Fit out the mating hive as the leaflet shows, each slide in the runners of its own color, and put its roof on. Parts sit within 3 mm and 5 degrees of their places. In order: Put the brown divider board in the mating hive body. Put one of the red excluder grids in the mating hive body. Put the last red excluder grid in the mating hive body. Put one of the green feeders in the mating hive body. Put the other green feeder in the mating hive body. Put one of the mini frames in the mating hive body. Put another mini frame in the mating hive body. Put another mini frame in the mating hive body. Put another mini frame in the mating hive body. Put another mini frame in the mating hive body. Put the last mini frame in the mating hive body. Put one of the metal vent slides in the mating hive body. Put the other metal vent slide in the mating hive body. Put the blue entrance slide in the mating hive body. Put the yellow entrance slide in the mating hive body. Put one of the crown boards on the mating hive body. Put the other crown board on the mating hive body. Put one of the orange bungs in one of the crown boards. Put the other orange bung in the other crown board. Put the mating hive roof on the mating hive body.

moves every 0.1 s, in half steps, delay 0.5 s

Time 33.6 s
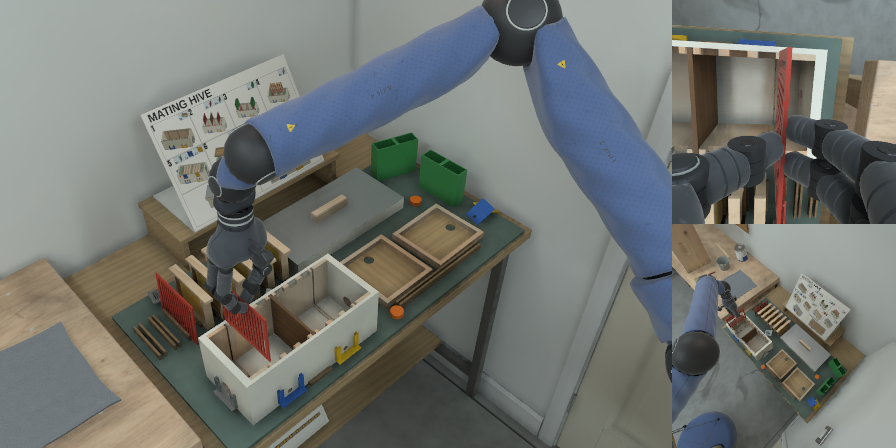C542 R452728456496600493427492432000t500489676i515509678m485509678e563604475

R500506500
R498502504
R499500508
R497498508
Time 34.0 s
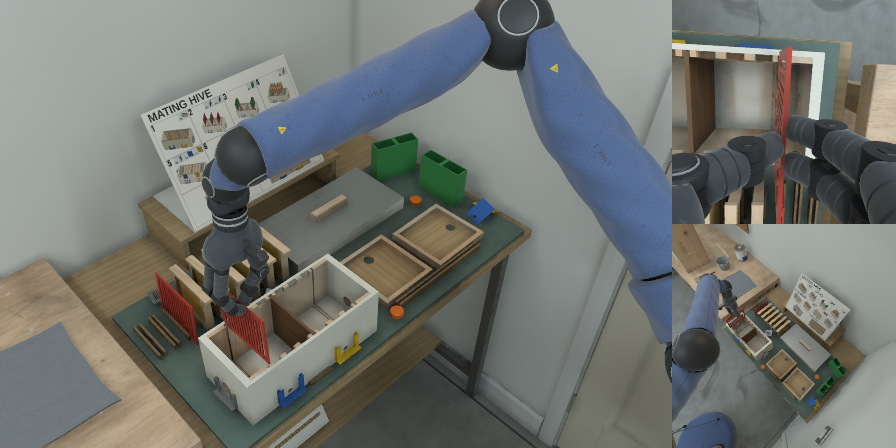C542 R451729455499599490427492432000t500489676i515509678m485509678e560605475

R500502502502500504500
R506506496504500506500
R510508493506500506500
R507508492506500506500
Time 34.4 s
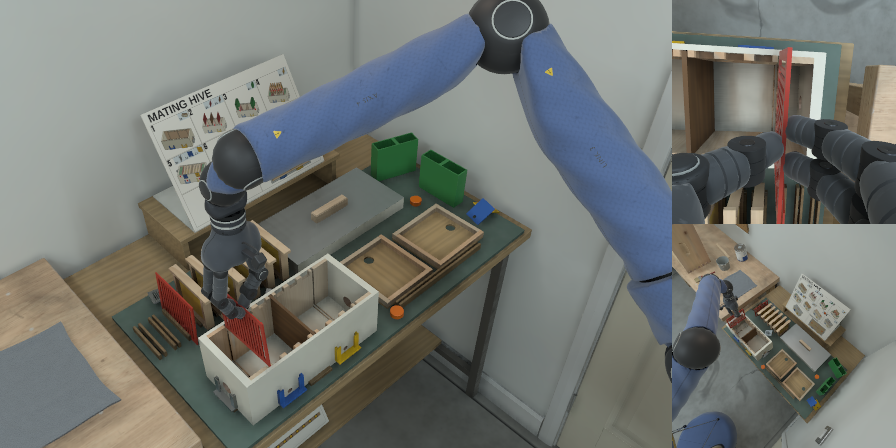C542 R450731456500599490427493432000t500489676i515509678m485509678e559606475

R507514492
R508522494502500502500
R506532498
R506540498
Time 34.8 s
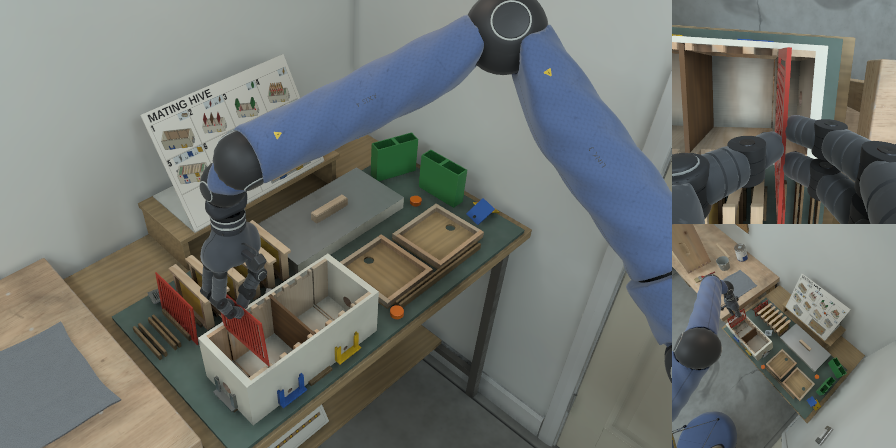C542 R450732456497600492427492432000t500489676i515509678m485509678e560607476

R504550498e476530507
R504556498
R504560500
R504560498
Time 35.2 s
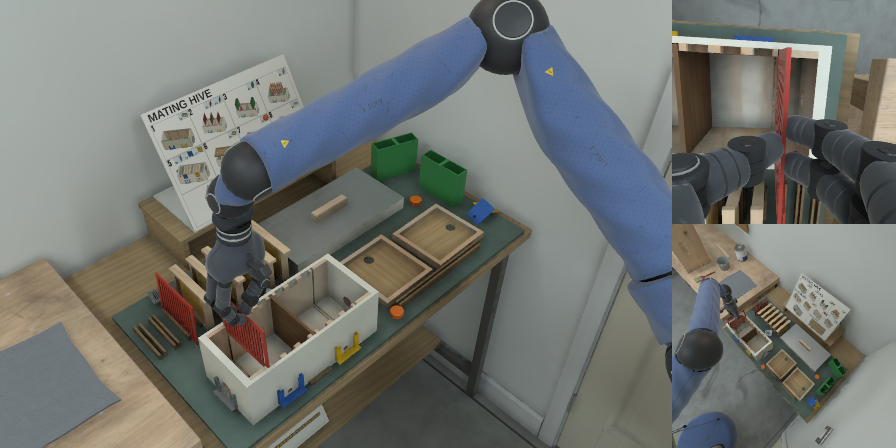C542 R451737455495600494427493432000t500489676i515509678m485509678e560609477

R504550500i500490496m500489494
R504536500
R504520498
R504510498
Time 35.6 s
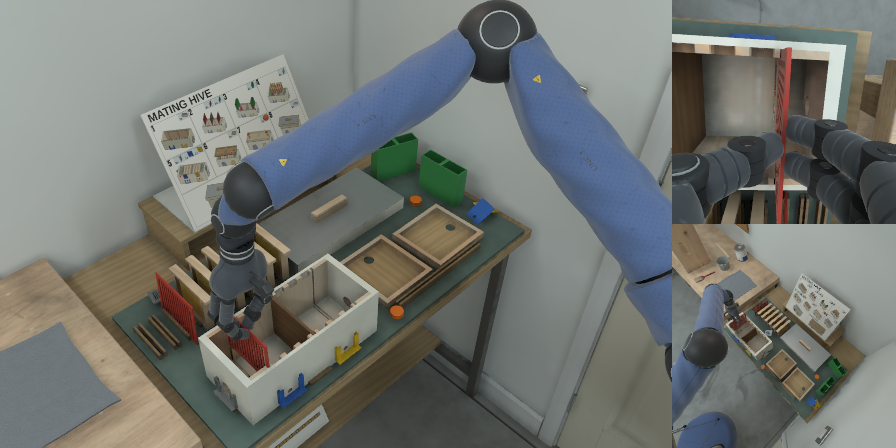C542 R451749455495600495427493432000t500489676i515509678m485509678e556615479

hold
R502498500
hold
hold
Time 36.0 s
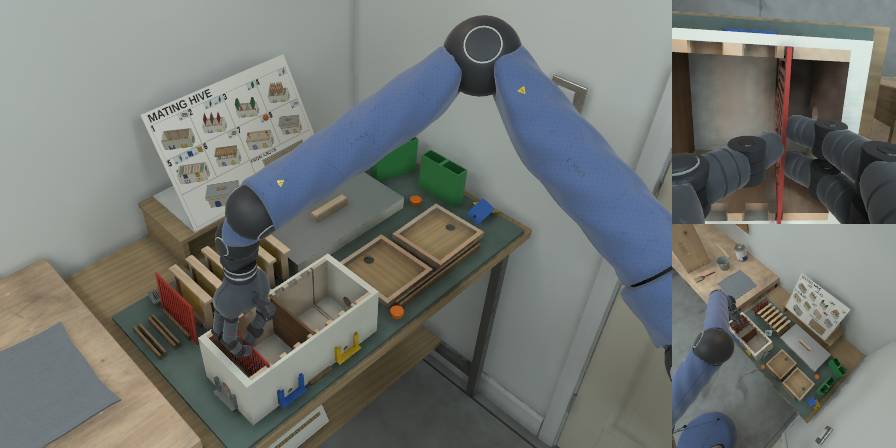C542 R451759455495600494427493432000t500489676i515509678m485509678e553620481

hold
hold
hold
R502498500
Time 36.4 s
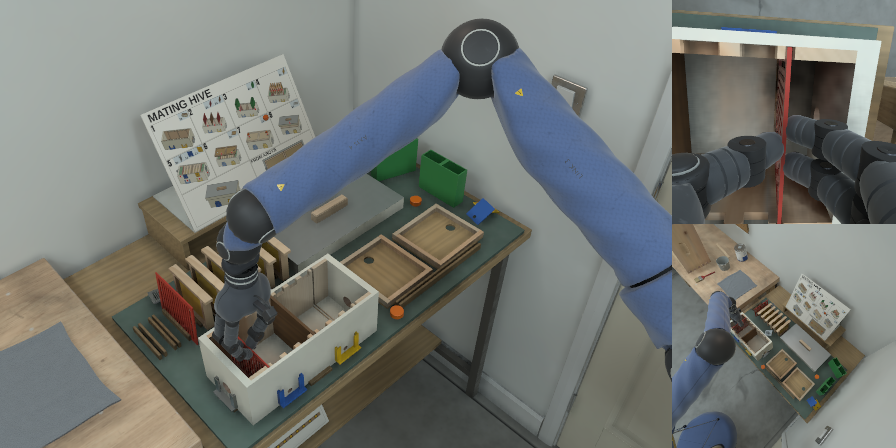C542 R451761455495600494427493432000t500489676i515509678m485509677e553620481

hold
hold
Rt500507497i500495498m500494498
Rt500500501i500499500m500499500
Rt500498500i500501500m500501500
Rt500497500i500503500m500503500
Rt500497499i500504499m500504499
Rt500495500i500507500m500506500
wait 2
Rm500502500
hold
R502492498m500501500
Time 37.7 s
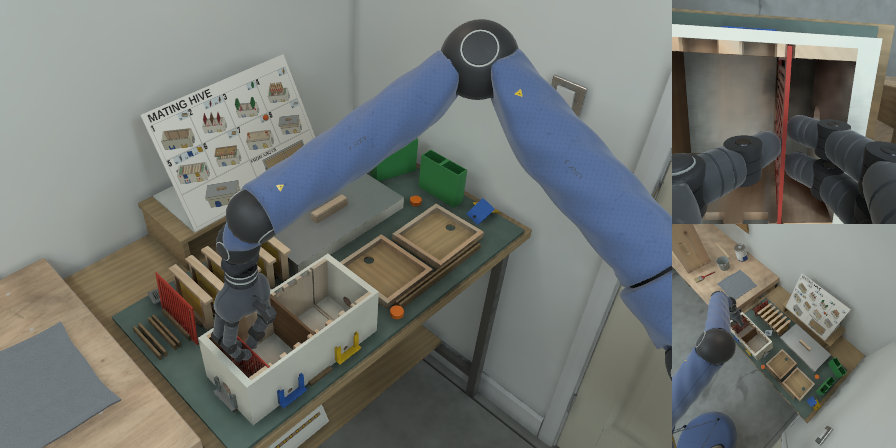C542 R451761455495600494427493432005t500485676i515512678m485513677e553621481

R502484498
R504468500e499488490
R504450500
R491444509
R470452528
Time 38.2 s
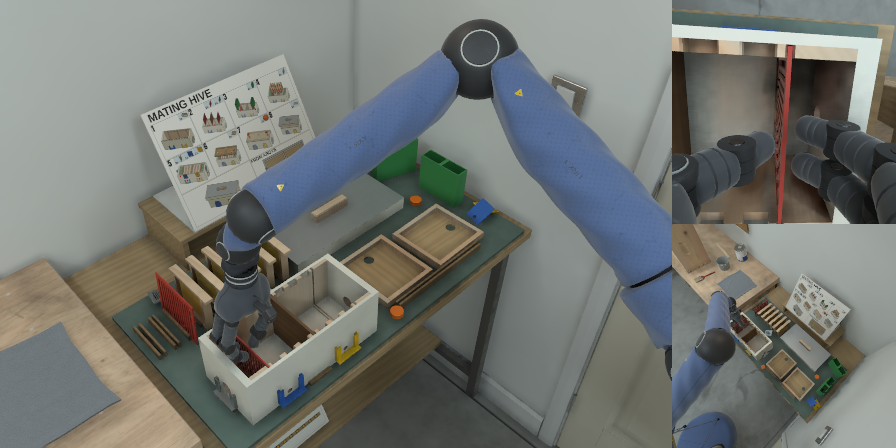C542 R451761455495600494427493432013t500482676i515517678m485517678e553620481

R447468547
R432484560
R428498565500498500500
R428502565e438536466
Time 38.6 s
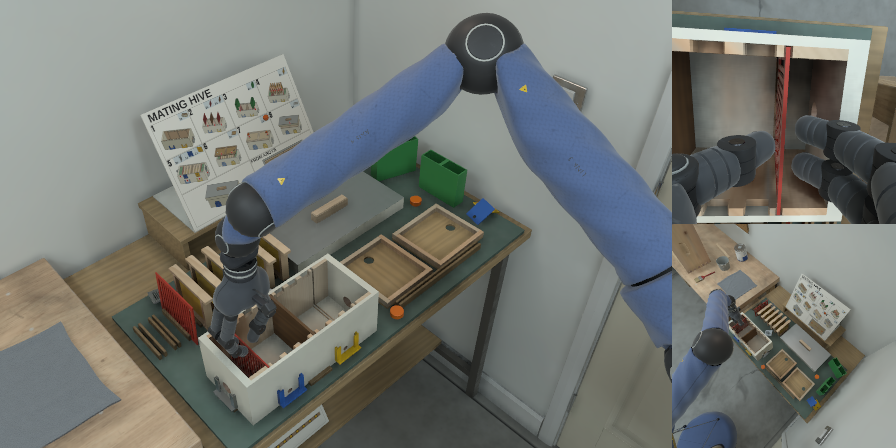C542 R451753455495600494427492432014t500482676i515517678m485517678e555616480

R430504565500500502500e433542462
R428506563
R430510561
R432512560e431564460
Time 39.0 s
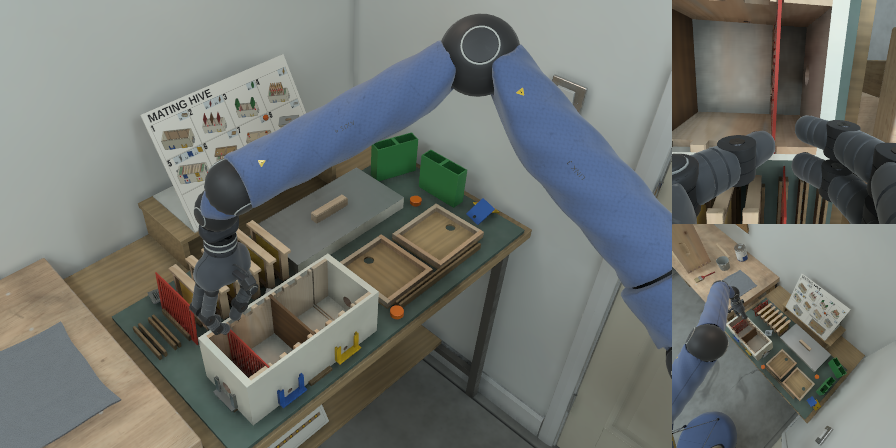C542 R438749466496600494427493432014t500482676i515517678m485517678e547618474

R437516556e433566458
R443520552500500504500e437572462
R453520543500498504500e448572471
R475510524
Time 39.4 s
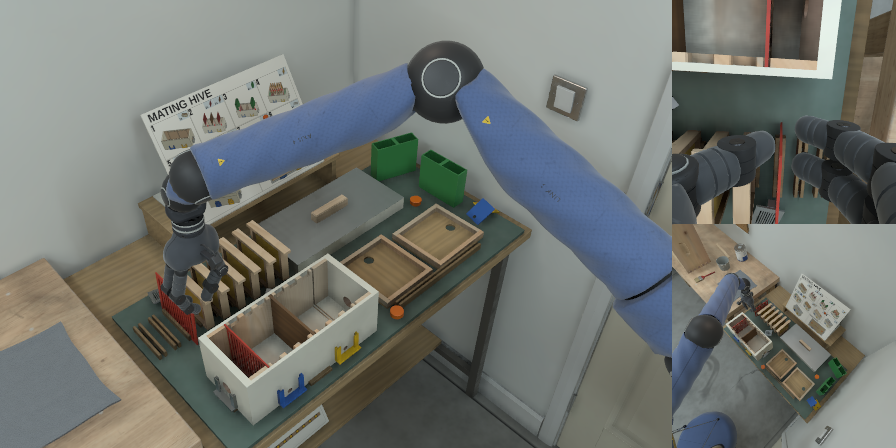C542 R422751480496600493427493432014t500482676i515517678m485517678e533627465

hold
hold
hold
hold
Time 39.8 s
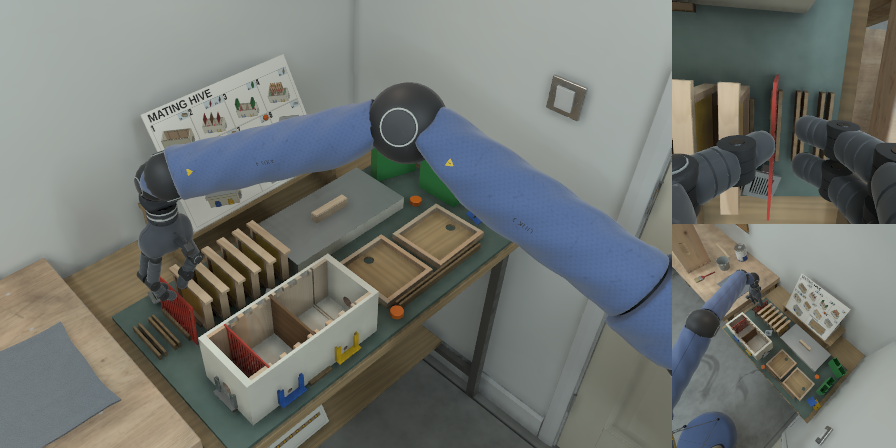C542 R408755492496600493427493432014t500482676i515518678m485517678e521639456

hold
R502500498
R502498498
hold
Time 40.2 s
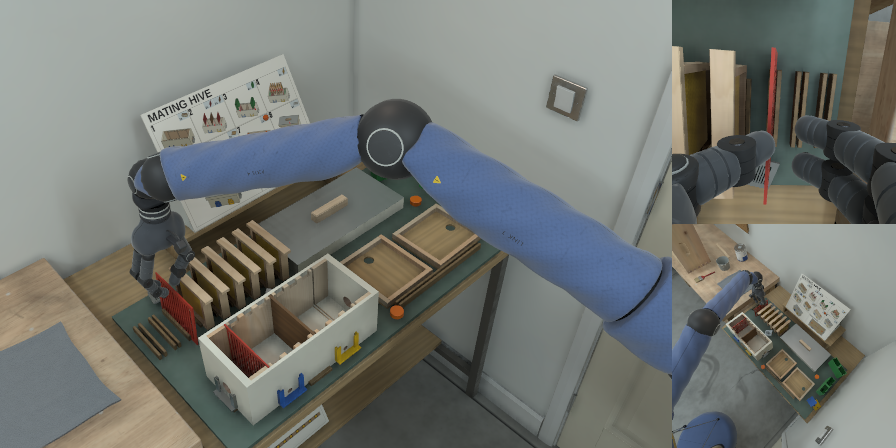C542 R406756494495600493428492431014t500482676i515518678m485517678e521639457

hold
R508500501
R512506505
R517512509500502502500
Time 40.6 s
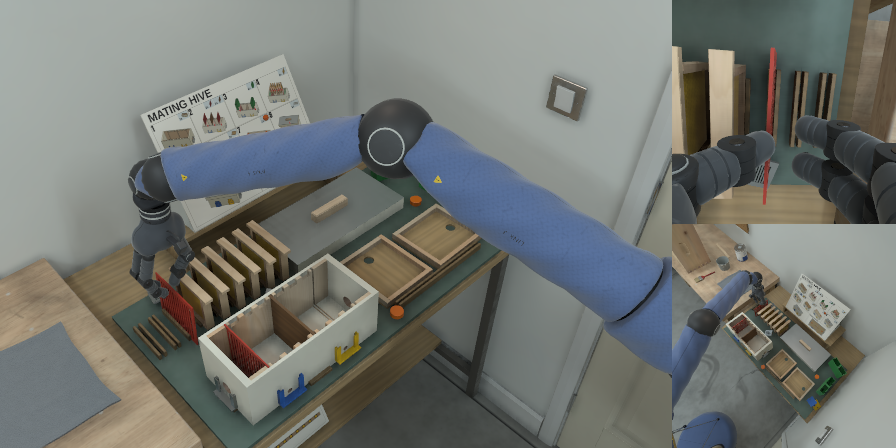C542 R406757494495600493428492431014t500482676i515518678m485517678e521640456

R517516509
R512518505
R506518500502500500500
R504514498
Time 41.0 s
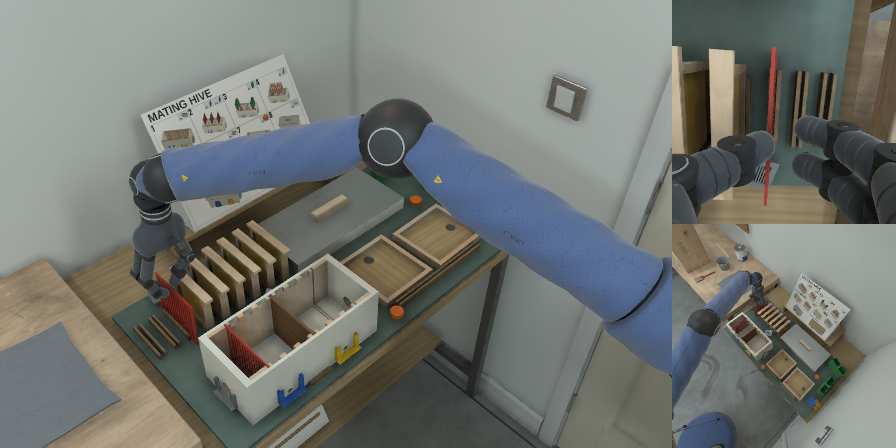C542 R406758494495600493428492431014t500482676i515518678m485517678e521640457

R504506498
R504500500
hold
R504496498
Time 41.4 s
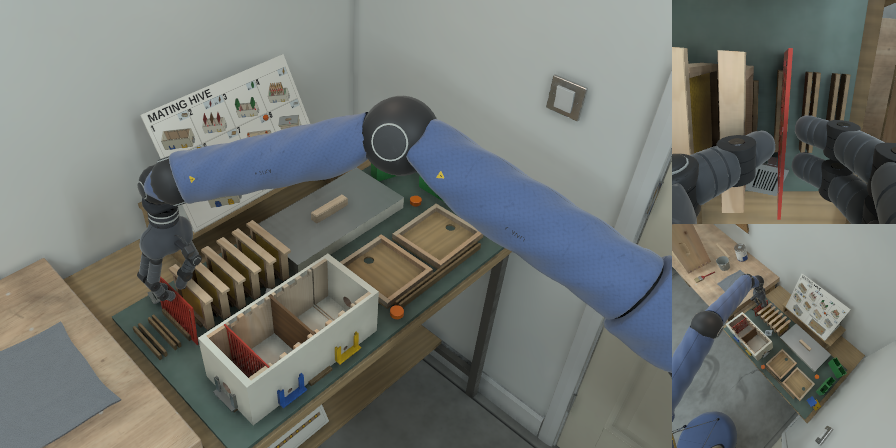C542 R408763496494600494427492432014t500482676i515518678m485517678e522641459

hold
hold
hold
R504494498
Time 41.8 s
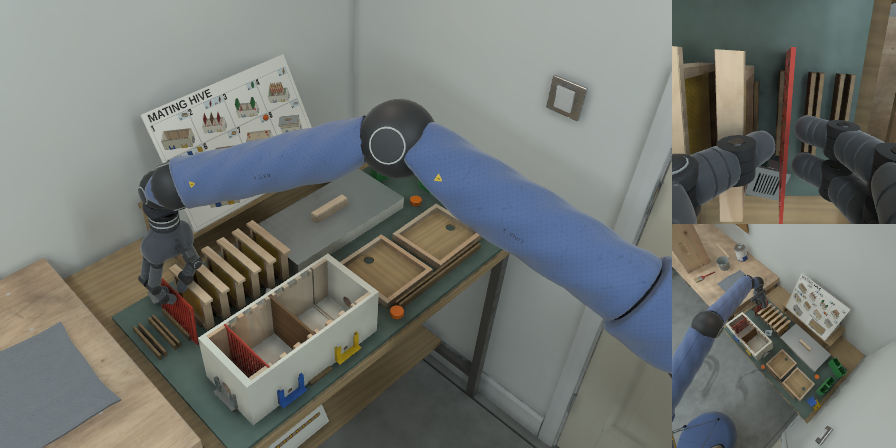C542 R408764496494600494427492432014t500482676i515518678m485517678e522642460

R506492498
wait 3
Rt500504500i500495500m500496500
hold
Rt500504500i500495500m500496500
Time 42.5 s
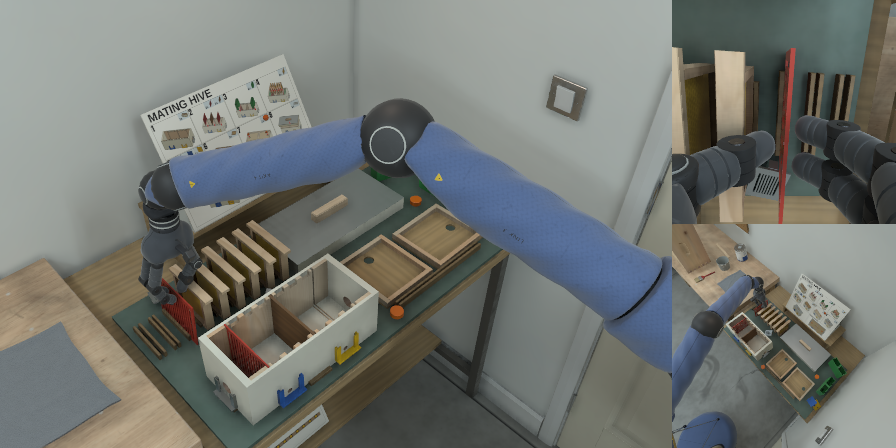C542 R408764496494600494427492432014t500482676i515518678m485517678e522641460

Rt500504500i500494500m500496500
Rt500504500i500495500m500496500
Rt500504500i500499499m500496500
Rt500505500i500500499m500495500
Rt500502499i500496498m500498499
